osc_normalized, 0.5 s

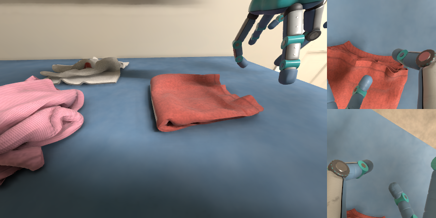R 548 -306 158, 7 -22 -97, -100 4 -9, 34, tips 0 -24 123, 91 0 113, 0 24 123, -96 0 109. L 420 -145 93, 10 -17 -98, -19 -97 15, 42, tips 0 27 123, 96 0 108, 0 -28 123, -96 0 108. Base. Head 9 37. Camera 164 13 147, 79 12 -61, 15 -99 0

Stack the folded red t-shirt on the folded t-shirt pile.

[-0.117, -0.095, 0.022, 0.155, 0.025, -0.169, 0.46, 0.000, 0.000, 0.000, 0.000, 0.000, 0.000, 0.000, 0.000, 0.000, 0.000, 0.000, 0.000, 0.026, 0.095, -0.074, 0.173, 0.170, 0.462, 0.34, 0.000, 0.000, 0.000, 0.000, 0.000, 0.000, 0.000, 0.000, 0.000, 0.000, 0.000, 0.000, 0.000, 0.000, 0.000, 0.000, 0.000]
